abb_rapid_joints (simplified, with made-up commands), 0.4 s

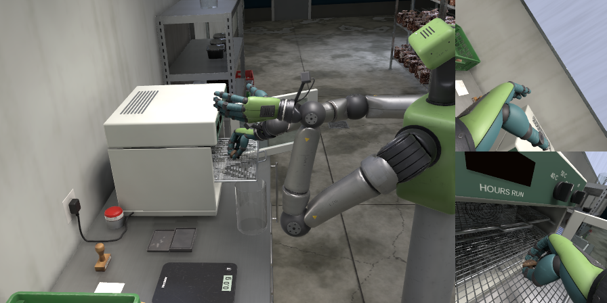R joints 83 -10 -86 63 27 -70 104, 677 211 1066, 35 34 -87, 92 -28 26, 14, tips 16 30 124, 21 57 126, 3 61 126, -12 54 122, -28 55 109. L joints 43 22 17 142 -4 -91 98, 462 408 1398, 98 -11 17, -11 -99 -2, 96, tips 15 12 123, 21 -106 124, 4 -106 125, -13 -107 122, -28 -104 102. Camera -343 1248 1776, 64 -63 -43, -72 -69 -6
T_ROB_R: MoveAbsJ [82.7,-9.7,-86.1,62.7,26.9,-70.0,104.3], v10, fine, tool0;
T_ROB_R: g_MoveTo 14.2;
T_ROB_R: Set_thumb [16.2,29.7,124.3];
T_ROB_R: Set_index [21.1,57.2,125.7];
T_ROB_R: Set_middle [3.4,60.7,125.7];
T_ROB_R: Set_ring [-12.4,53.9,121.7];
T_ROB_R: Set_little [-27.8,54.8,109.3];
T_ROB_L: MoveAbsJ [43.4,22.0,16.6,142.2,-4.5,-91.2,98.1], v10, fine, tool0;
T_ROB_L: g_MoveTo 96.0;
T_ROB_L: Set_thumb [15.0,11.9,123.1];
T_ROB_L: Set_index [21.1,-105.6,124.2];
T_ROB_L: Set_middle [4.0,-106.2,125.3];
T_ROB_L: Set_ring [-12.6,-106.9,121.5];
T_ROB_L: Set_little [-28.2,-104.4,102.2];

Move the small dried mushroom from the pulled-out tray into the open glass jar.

T_ROB_R: MoveAbsJ [84.4,-3.8,-85.3,72.4,28.4,-66.3,97.4], v100, fine, tool0;
T_ROB_R: g_MoveTo 0.5;
T_ROB_R: Set_thumb [16.2,37.7,122.4];
T_ROB_R: Set_index [20.8,51.3,123.6];
T_ROB_R: Set_middle [3.9,55.1,123.6];
T_ROB_R: Set_ring [-12.3,52.3,121.2];
T_ROB_R: Set_little [-27.6,55.1,109.2];
